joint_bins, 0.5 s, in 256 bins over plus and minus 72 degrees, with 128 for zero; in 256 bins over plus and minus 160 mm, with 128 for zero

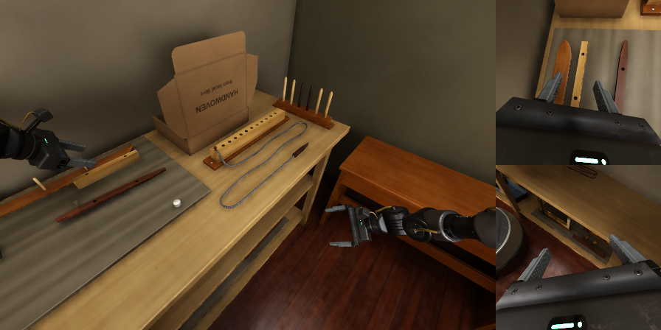R joints 59 55 -117 71 8 36 -150, 518 -358 616, 32 75 -57, 93 -12 36, 110. L joints 75 60 -61 84 -64 2 -127, 656 416 912, 54 -39 -74, -76 -60 -24, 60. Torso joints 630. Base. Camera 132 -8 1331, 72 -8 -69, -10 -99 0

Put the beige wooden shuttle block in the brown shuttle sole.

128 128 128 128 128 128 128 255 124 125 127 125 133 126 127 81 128 128 128 128
